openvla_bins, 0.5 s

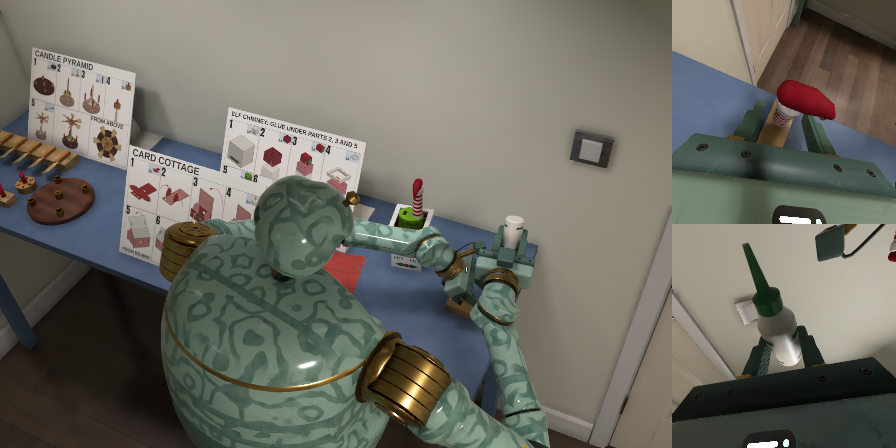R 371 22 1505, 32 -72 62, -94 -18 28, 37. L 356 180 1685, 71 62 35, -26 68 -68, 53. Base. Camera 1375, -6 -72 -69

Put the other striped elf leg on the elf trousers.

128 128 128 128 128 128 71 128 129 128 128 128 128 30 128 128 128
